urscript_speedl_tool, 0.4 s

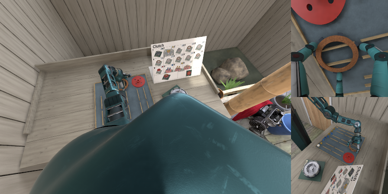R -203 750 498, 0 100 0, -52 0 -85, 121, tips 0 -73 153, 58 34 152, -58 34 152. Base. Head -53 63. Camera 776, 0 89 46, 100 0 0

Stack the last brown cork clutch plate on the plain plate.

speedl(in_tool([0.000, 0.001, 0.001, 0.00, 0.00, 0.00]), a=5)
rq_move(71)
set_thumb([0.000, 0.012, 0.000])
set_index([-0.023, -0.014, 0.003])
set_middle([0.021, -0.009, 0.003])
set_base([0.000, 0.000, 0.000])
set_head([0.00, 0.00])
